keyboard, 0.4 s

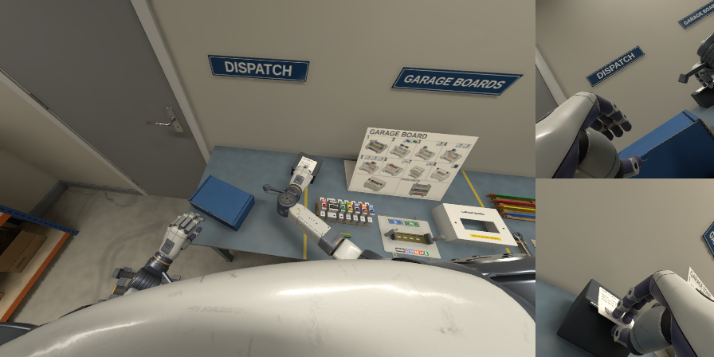R 156 677 467, 33 74 58, 36 -67 65, 6, tips 15 34 125, 24 55 126, 6 56 125, -10 40 66, -21 39 59. L -250 640 215, 40 56 73, -27 83 -49, 34, tips 15 -22 125, 21 -71 125, 4 -71 126, -12 -72 121, -28 -74 109. Base. Head -8 57. Camera 760, 0 84 55, 100 0 0

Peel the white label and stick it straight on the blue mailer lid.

R> a3 r36 s5 x6 thumb 0 2 -1 index -1 -4 -2 middle 0 -4 -2 ring 0 0 -3 little 1 0 -3 L> x1
